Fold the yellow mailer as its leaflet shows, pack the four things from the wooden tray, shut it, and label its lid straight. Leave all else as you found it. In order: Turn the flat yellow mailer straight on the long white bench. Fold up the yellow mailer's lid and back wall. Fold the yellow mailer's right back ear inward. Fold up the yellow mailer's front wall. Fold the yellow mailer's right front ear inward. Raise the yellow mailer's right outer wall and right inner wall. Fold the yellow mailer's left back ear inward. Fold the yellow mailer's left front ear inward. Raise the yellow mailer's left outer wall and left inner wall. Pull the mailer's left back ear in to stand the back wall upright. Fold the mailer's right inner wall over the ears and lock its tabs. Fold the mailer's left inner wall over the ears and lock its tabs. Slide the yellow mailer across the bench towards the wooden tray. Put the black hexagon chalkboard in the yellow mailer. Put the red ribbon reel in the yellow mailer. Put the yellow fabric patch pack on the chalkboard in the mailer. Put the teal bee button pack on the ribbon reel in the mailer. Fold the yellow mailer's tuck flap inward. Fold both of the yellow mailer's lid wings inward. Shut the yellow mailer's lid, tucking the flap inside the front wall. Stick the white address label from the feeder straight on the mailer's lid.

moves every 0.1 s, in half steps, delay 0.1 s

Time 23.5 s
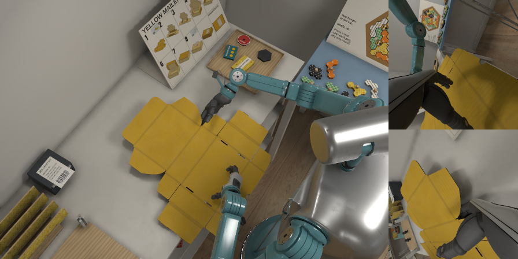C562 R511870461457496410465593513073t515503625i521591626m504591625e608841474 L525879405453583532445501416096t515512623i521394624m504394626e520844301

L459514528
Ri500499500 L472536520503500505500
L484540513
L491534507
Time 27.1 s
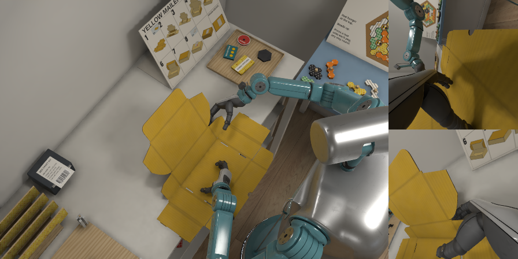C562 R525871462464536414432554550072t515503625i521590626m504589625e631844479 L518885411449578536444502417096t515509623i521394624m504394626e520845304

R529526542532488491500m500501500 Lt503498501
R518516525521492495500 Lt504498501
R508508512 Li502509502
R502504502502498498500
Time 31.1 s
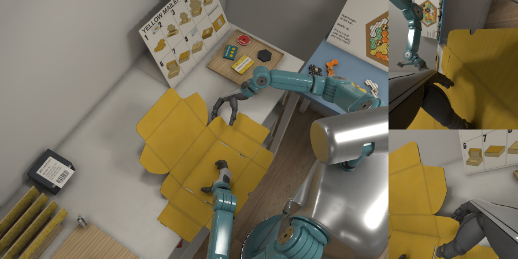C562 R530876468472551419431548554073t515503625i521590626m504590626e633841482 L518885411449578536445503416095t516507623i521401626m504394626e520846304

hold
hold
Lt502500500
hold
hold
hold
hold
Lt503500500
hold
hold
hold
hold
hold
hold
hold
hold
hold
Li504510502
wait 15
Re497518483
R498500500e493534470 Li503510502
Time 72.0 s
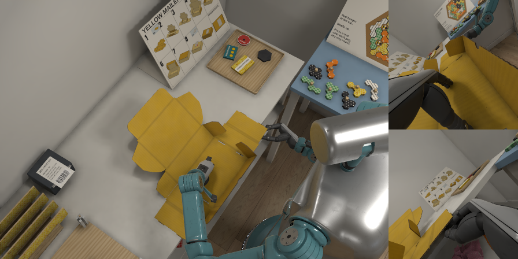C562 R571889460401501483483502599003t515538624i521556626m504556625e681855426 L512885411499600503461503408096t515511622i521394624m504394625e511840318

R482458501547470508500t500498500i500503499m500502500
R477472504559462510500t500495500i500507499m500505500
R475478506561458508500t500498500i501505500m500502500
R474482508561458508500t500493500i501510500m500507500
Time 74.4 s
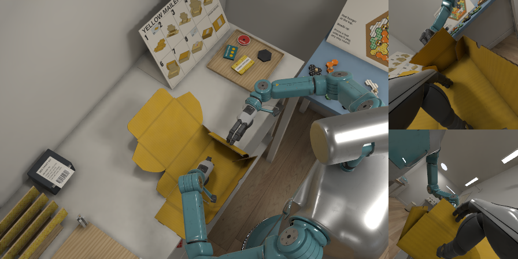C562 R540868442458566438460425447075t515503625i521597625m504589625e635838484 L512885411499600503461503408096t515511622i521394624m504393625e511840318

R498502500m500503500
hold
Ri500499500
Rm501503500
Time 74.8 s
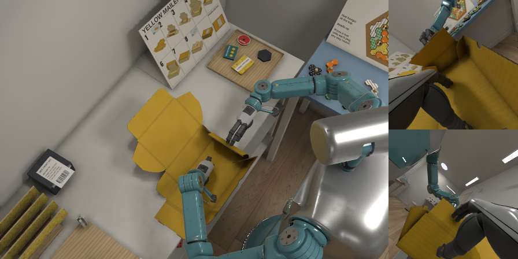C562 R540868442458566438460425447073t515503625i521591625m504590625e635838484 L512886411499600503461503408096t515511622i521394624m504393625e511840318

hold
hold
Lm501507502
Rm500502501
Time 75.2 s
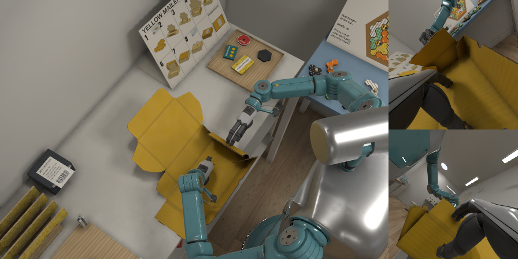C562 R540868442458566438460425447073t515503625i521591625m505591625e635838484 L512886411499600503461503408096t515511622i521394624m504393625e511840318

hold
hold
hold
Rm499501500
R501502504
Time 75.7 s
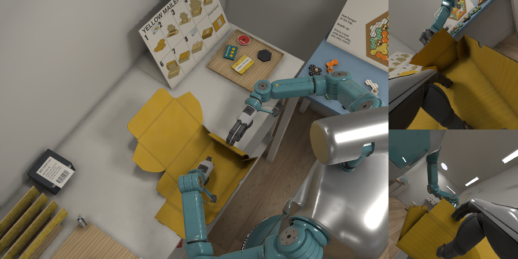C562 R540868442458566438460425447073t515503625i521591625m505592626e635838484 L512886411499600503461503408096t515511622i521394624m504393625e511840318

R516502525502502498500
R534500548503506496500
R555500572503508496500m500499500
R567506586505510497500
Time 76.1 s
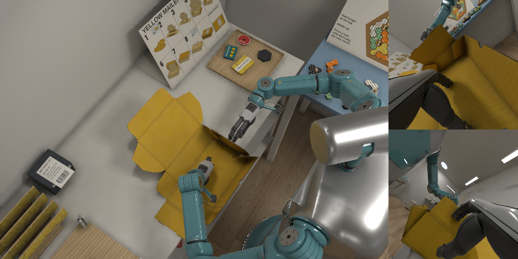C562 R545868449457567440458426448074t515503625i521591625m504593625e642835487 L512886411499600503461503408096t515511622i521394624m504393625e511840318

R570522589507516493500
R566534580512520488500t500499500i500501500 L501516494496498497500
R551512559515520484500 L494494489494482485500
R528472539517516481500t500497500i500503500m500502500 L483466481491464468500t500495502i500502501m500510502
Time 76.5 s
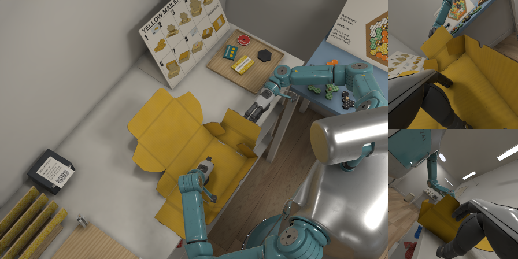C562 R559873467455574450447433449074t515503625i521591625m504592625e656827489 L512885411501600502463503407096t514510622i521394624m505393625e511840317

R504426515520510479500 L469438477491450458500t501501501i501500500m500505501
R483396493517504481500t501497500i500503500m500503500 L462426473490442452500t501501502i500502501m499499499
R463396467517502481500t501497500i500503500m500503500 L451436467491438448500t501503500i500501500m499495498
R447412444518502479500t500497500i500503500m500503500 L437452463491438448500t500499501i500503501m499497499
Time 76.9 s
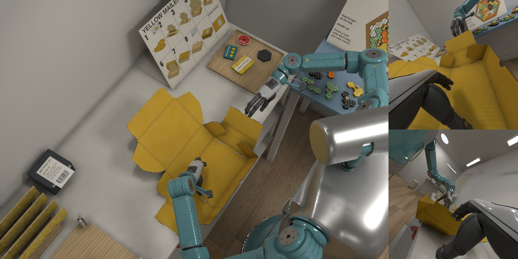C562 R559857469463586463435448444080t515499625i521594625m504594626e658813494 L507873405532595502501502400096t515509624i521396625m504400626e509836311

R432442422518502479500t500497500i500503500m500503500 L423468461491438448500m500499499
R424468410516502480500t500497500i500503500m500503500 L414480457491438448500t500496501m500502500
R421482405516502480500t500497500i500503500m500503500e381506506 L412486455491438448500t500496501m501500500
R423486406515502482500t500497500m500503500 L416486455490440450500t500487502i500505501m500503500
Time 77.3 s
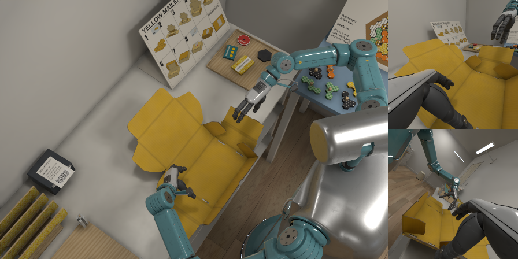C562 R545846453477594475428467439088t515495624i521598625m504598626e638812497 L491865397562577518543486411093t515507625i521399626m504399625e509833305

R432500420515502484500t500497500i500503500m500504500 L429488464491448458500t500497500i500502500m500504500
R446516438515502484500 L444492470494456464500t500500499i500500499
R452526447515500484500t500499500i500502500e408532466 L451494476493460468500t500502499i500496498m500504500
R454552450515498484500t500497499i500502499m501503499e415554453 L448500481492454462500t500500499i500495498m500503500
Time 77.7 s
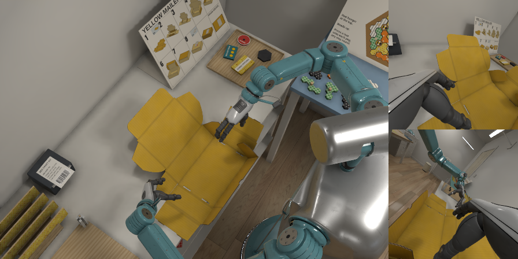C562 R532847438489599487424483437095t515492624i521602625m504602626e615814493 L478862390572557540565465433083t515502625i521405627m504402625e509831302

R455586456515496482500t500498500i500501500m501502500e420552446 L445504489492444454500t500497500i500497498m500504500
R461608465515494482500t500497499i500503499m500504500e435538451 L450512506490438450500i500502498
R472616473513494486500 L458520521490438450500t500491501i500498500m500504500
R485614483510496491500 L469524529490442454500t500500499i500491498m500501500
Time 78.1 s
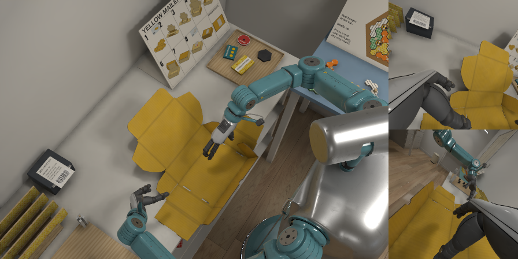C562 R524866429502600497426500433096t515489623i521605625m504605625e600823482 L467863391566536565570438464078t515499625i521407627m504407625e508831304

R493608493 L475524530491446456500t500499500i500496499m500502500
R500590498 L481520527494456464500i500506499e498502512
R502568498500500502500 L486516522494466473500
R504544501 L492510513496480485500i500504498
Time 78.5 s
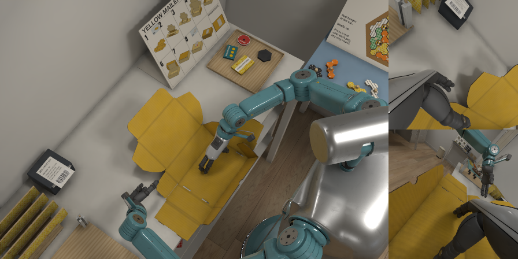C562 R522885427504600499426502432096t515488623i521606624m504606625e600831477 L461867397548523584556418491075t515497625i521407627m504409625e508831307

L495508505499492494500t500493500i500496500m500503500
Lt500501500i500496500m500501500
Lt500498500i500504500m500501500
Rm499503503 Lt500491500i500512500m500503500
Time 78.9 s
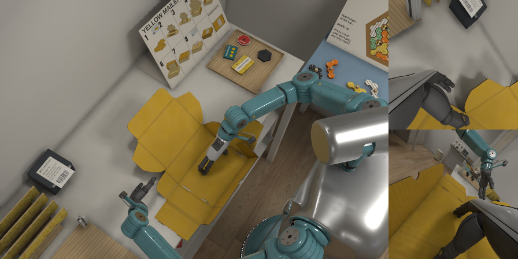C562 R522886427499600497426498432096t515488623i521606624m505604623e602832478 L460868398544522587552415495073t515495625i521405626m504410625e508832307

Lt501481499i500516500m500506499
Rm499504503 Lt500504500i500498500m500498500
Rt500501500 L496502501t500511499i500493499
Rm499505503 L493504503
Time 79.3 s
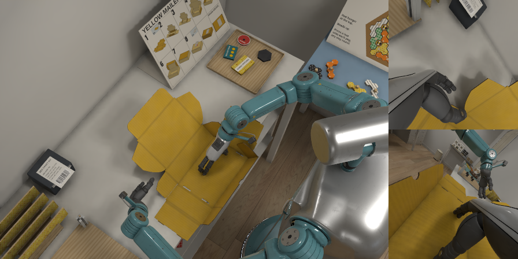C562 R522885427499600497426497432096t515488623i521606624m505604624e602832478 L460868398544522587552415495060t516488625i521414626m504412625e508832307

hold
Rm499506502 L496502501
Rt500501500
Rm498506502
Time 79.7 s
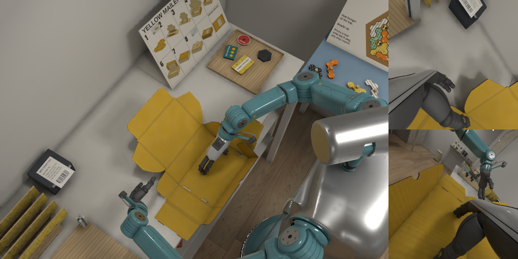C562 R522885427498600497426496432096t515488623i521606624m505604625e602832478 L460868399544522587552415495073t515497624i521409625m504409625e508832308

Rm498507501
hold
Rt501501500m498508501
Rt501502500
hold
Rt501503500
Rt501504501m497508500
Rt501505502
Rt500504501m497509500
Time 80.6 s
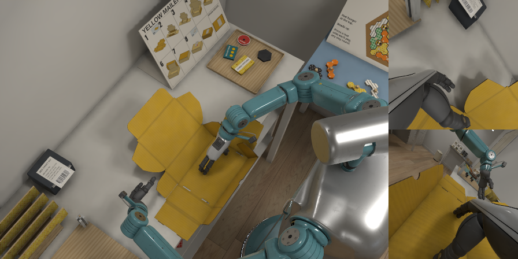C562 R522885427498600497426496432096t516490622i521606624m505605626e602832478 L460867399544522587553415495073t515497624i521409625m504409625e508832308

hold
hold
Rm497509499
hold
hold
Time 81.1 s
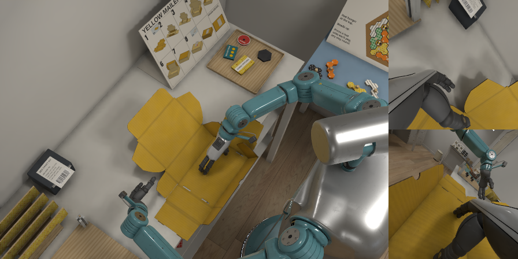C562 R522885427499600497427497432096t516491623i521606624m504606625e602832478 L460867399544522587553415495073t515497624i521409625m504409625e508832308

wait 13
Rm497509501
hold
hold
hold
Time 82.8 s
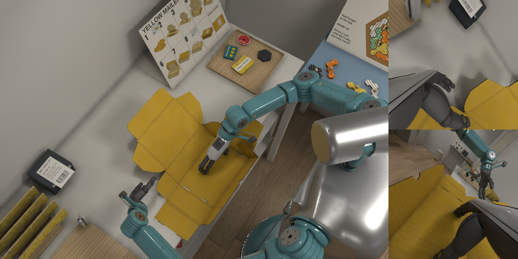C562 R522885427498600497427497432096t516491623i521606624m504606626e602832478 L460867399544522587553415495073t515497624i521409625m504409625e508832308

Rm497510500
hold
Rm497510499
hold
hold
Rm497510499
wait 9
Rm497510500
hold
hold
hold
hold
hold
hold
Rm497511499
hold
hold
hold
hold
Rm498509500
Le507514507
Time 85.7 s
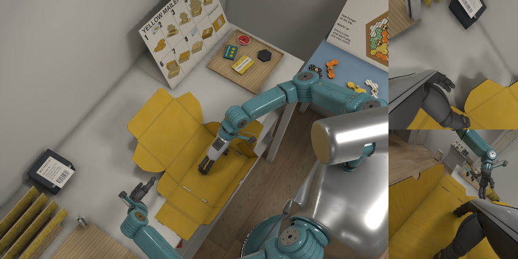C562 R522885427499600498427498432096t516491623i521606624m503608624e602832478 L460867399544522587553415495073t515497624i521409625m504409625e508832308

Rm498507501 Le515530517
Le520536526
Rm499505501 Le521536530
Le521536532
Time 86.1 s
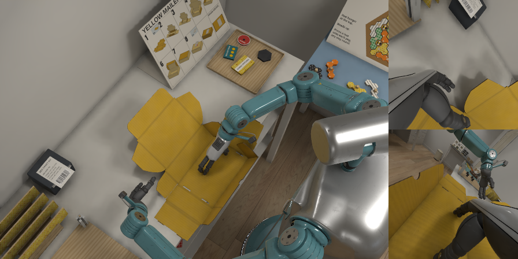C562 R522885427499600497426498432096t516491623i521606624m503609625e602832478 L460867399544522587553415495073t515497624i521409625m504409625e510837311

Rm499504501 Le520536536
Le522532540
Rm499503501 Le521528544
Le521524546
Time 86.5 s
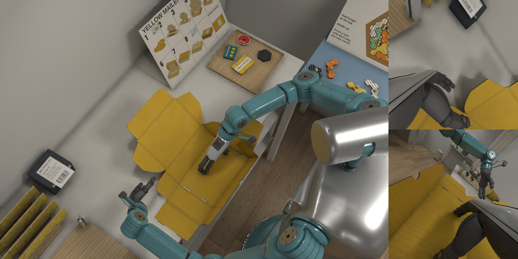C562 R522885427499600497426497432096t516490623i521606624m504609625e602832478 L460867398544522587552415495073t515497624i521409625m504409625e516845320

Rm499502501 Le518520548
hold
Rm499501501
hold
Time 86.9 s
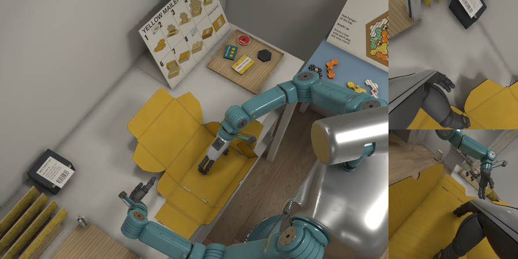C562 R522885427499600497426497432096t516490622i521606624m504609625e602832478 L460867398544522587552415495073t515497624i521409625m504409625e518848326

Rm499500501
Rt499504501
Rm499500502
Rm499499502
hold
Rm499499502
Rm499498503
hold
hold
Rm500497503
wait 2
Rm500497502 L499504504
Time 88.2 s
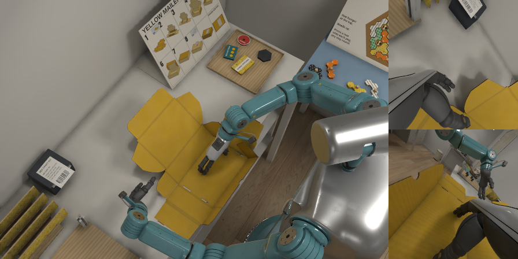C562 R522885427499600497426497432096t516490622i521606624m504608625e602832478 L460867399544522587552415495073t515497624i521409625m504409625e518848326

Rm500496502 L505504517
L514504535500500498500
Rt499504501 L522504552
L528504562
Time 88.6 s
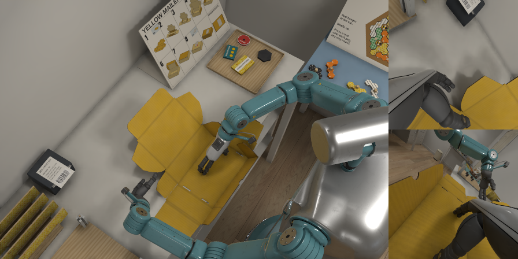C562 R521885427499600497426497433096t516489622i521606624m504608625e602832478 L463868405544522587552415495073t515497624i521409625m504409625e520849329

Rm500495503 L538500553503504509500
Rt498504501 L545494534504512523500
L549488500505520543500
L547488472507528556500
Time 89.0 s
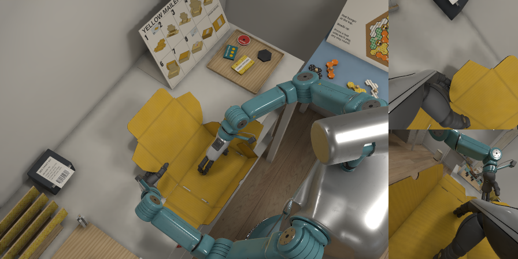C562 R521885427499600497426497433096t516489623i521606624m504607625e602832478 L473866412546528584565425489073t515497624i521409625m504409625e526854329

Rt498504500m499495503 L530508452504540547500
L507532448498548534500
Rm500494503 L493546448493550527500
L493546448492548525500
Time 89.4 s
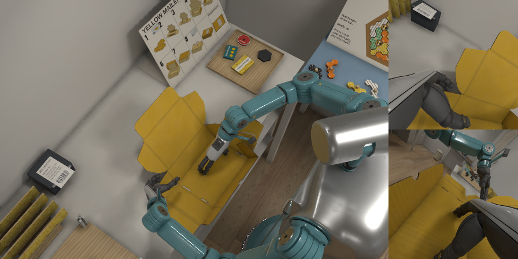C562 R521885427499600497426497433096t515490622i521606624m504607625e602832478 L478871401561544567577447465074t515497624i521409625m504409625e526854319

L509528449495540528500
L530508452499532530500t500497500i500503500m500503500e519508459
Rm500493503 L553498464503518541500t500494501m500501500
L562496480510506550500t500488501i500507501m500503500
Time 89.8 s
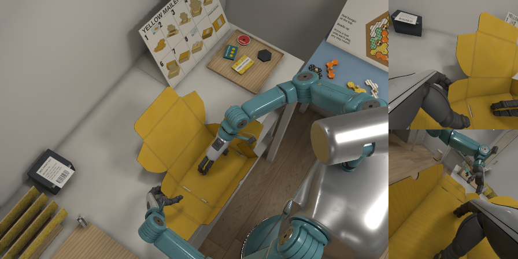C562 R521885427499600497426497432096t515490622i521606624m504607625e602832478 L482874391563557552577461449072t515496624i521409625m504410625e526853314

L559500498511494553500t501476498i500516500m500506499
Rt499503501 L547504512510486548500t501474496i500518499m500508499
L533504522508488538500t502470493i500522498m500510499
L522504524503496529500t501481495m500507499
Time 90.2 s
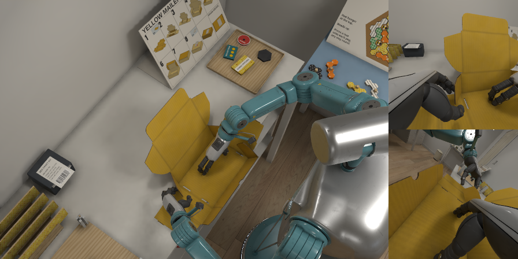C562 R521885427499600497426497433096t515490622i521606624m504607625e602832478 L493875392533573559588499452029t517466621i521427625m504419625e548861303

L516504527500500524500t502477491i500522494m500518497
Rt500503500 L513504531500502522500i500518494m500517497
Rm500493503 L510504536498498522500t501487495i499515495m500515498
L511506544496494522500i499512496m500509499
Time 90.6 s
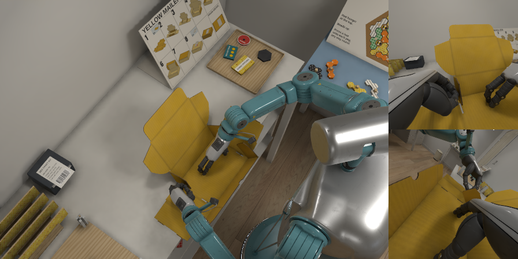C562 R521885427499600497426497432096t515491622i521606624m504607625e602832478 L496875398519578559587514453000t517450616i521442622m504437622e553864306

L509510554495488528500t502489495i499514495m500507499
L508514560495486532500t498516508i501495503m500497504
Rt500502501 L503516555496488526500t499514508i501497503m500498504e528510541
L499516542497494516500t499512507i501499502m500499503e501502520
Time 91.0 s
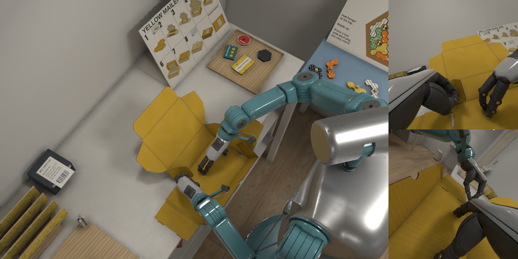C562 R521885427499600497426497432096t515491622i521606624m504607625e602832478 L497877408500582557587528459000t516454620i521441624m504440624e560867315

L494512521499498508500i500502501m500504501e495500507
L495504503t500498500i500502500m500501500e496500497
L496492477501502494500t502483494i499510497m500505498
L497482449504506489500t500501500i500502500m500502500
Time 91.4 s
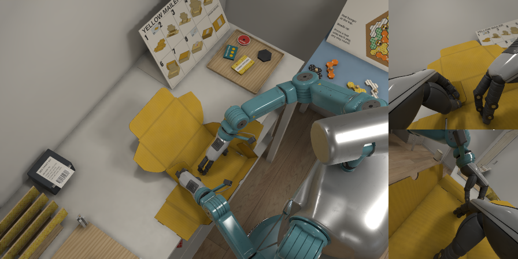C562 R521885427499600497426497432096t515491623i521606624m504606625e602832478 L497878410496582557586532460000t516458623i521444625m504442625e559867315

Rt501502500m500493502 L497468422505510483500t499504501i500500501
L500456407506514479500
L505450401506516477500t500503501
L511452400508516475500
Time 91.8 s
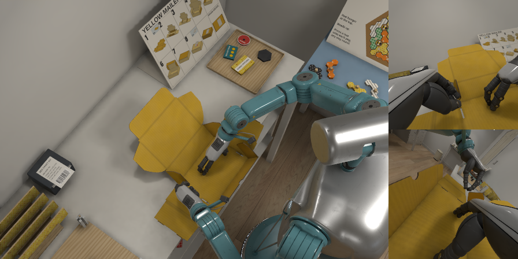C562 R521885427499600497426497432096t515491622i521606624m504606625e601832478 L498869391512579560586522453003t515462624i521444626m504444625e552859294

L521464398508516475500
L532478396506516475500e519422390
L542494398506516477500e542426406
L549508403506514477500e559438425
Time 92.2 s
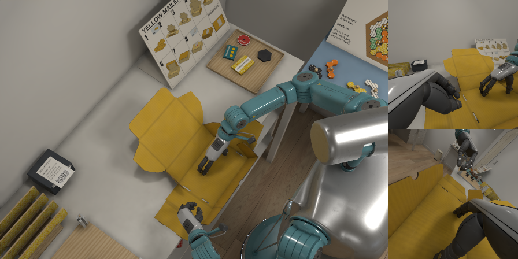C562 R521885427499600497426497432096t515491622i521606624m504606625e601832477 L506863370532572561583510445004t515462625i521444626m504444626e556844271

Rm500493503 L556520418508514477500e567458451
L559528437508514479500
L552530456505510485500
L540524470502508488500
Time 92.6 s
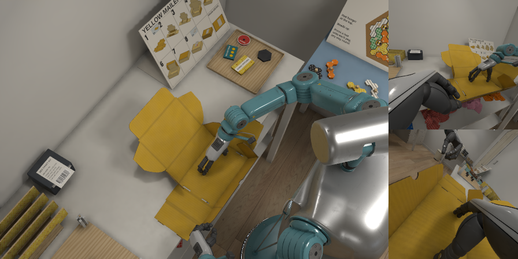C562 R521885427499600497426497432096t515491622i521606624m504606625e601832478 L519867356547564561578502438004t515462625i521444626m504444626e569837264

Rm499493504 L521516483501504492500
hold
hold
hold
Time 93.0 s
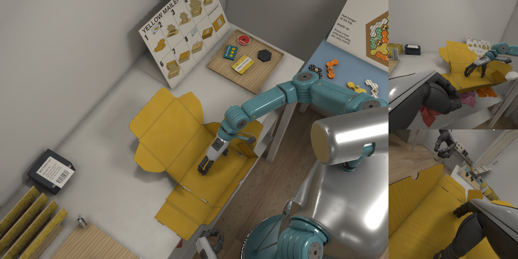C562 R521885427498600497427497432096t515491622i521606624m504606626e602832478 L522869353550562561577500437004t515462625i521444626m504444626e572837264

hold
hold
hold
Rm500493502
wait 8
Rt501502501
hold
hold
hold
